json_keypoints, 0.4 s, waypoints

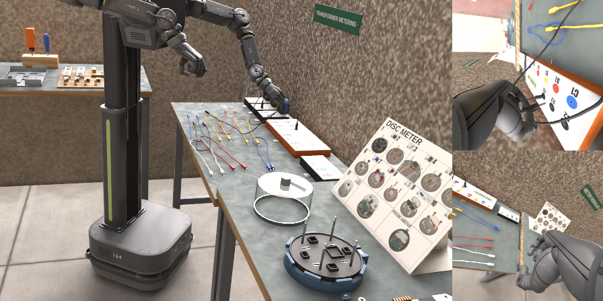R 393 -345 357, 0 0 -100, 99 17 0, 12, tips 14 22 91, 14 56 91, 5 37 63, -8 34 56, -18 33 50. L 576 284 116, 65 31 -70, -48 88 -5, 1, tips 15 -29 90, 16 -47 91, 5 -38 53, -9 -36 47, -18 -35 43. Base. Camera 983 -1646 731, -30 87 -40, 93 36 8
{"right": {"points": [392.8, -344.8, 476.9, 377.7, -347.5, 356.8, 409.0, -342.1, 356.9], "thumb": [14.0, 22.3, 90.7], "index": [14.5, 56.5, 91.5], "middle": [5.1, 36.7, 62.7], "ring": [-8.3, 33.8, 55.7], "little": [-17.8, 33.1, 50.0]}, "left": {"points": [498.7, 246.9, 199.0, 571.4, 293.6, 115.1, 581.4, 275.2, 116.1], "thumb": [14.9, -28.7, 89.7], "index": [16.1, -46.8, 91.0], "middle": [5.2, -37.6, 53.2], "ring": [-8.5, -36.4, 47.3], "little": [-18.2, -35.2, 43.1]}, "base": [0.0, 0.0, 0.000]}

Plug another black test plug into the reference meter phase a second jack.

{"right": {"points": [392.6, -344.7, 476.8, 377.6, -347.5, 356.8, 408.9, -342.0, 356.9], "thumb": [14.1, 22.2, 90.7], "index": [14.4, 56.6, 91.5], "middle": [5.0, 36.7, 62.8], "ring": [-7.6, 33.9, 55.7], "little": [-17.2, 33.1, 50.1]}, "left": {"points": [554.8, 208.5, 169.5, 630.8, 279.2, 108.4, 643.5, 263.8, 109.7], "thumb": [17.5, -44.5, 80.8], "index": [18.5, -31.9, 81.1], "middle": [5.0, -37.7, 53.9], "ring": [-9.0, -35.8, 47.6], "little": [-17.9, -35.2, 43.1]}, "base": [0.0, -0.1, 0.000]}
